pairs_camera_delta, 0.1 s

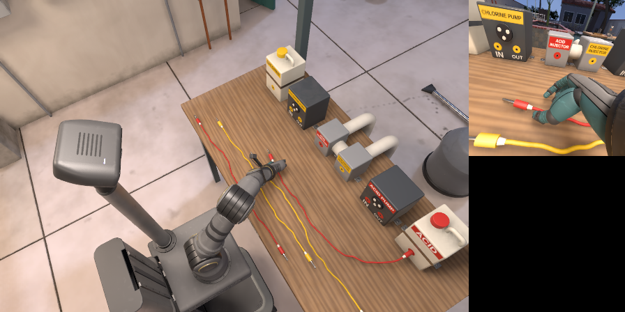R 174 29 1370, -3 -9 100, 98 -22 1, 21, tips 13 16 104, 13 62 105, 6 37 63. Base. Camera 2106, -10 -50 -86

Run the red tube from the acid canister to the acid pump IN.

position x=-5 y=-7 z=+26 rotation rx=+0.2 ry=+0.1 rz=+0.7 grip=-6 thumb thumb_x=-1 thumb_y=+5 thumb_z=+0 index index_x=+0 index_y=-3 index_z=+0 middle middle_x=+0 middle_y=+0 middle_z=+0 | base forward=+0 left=+0 turn_left=+0.0
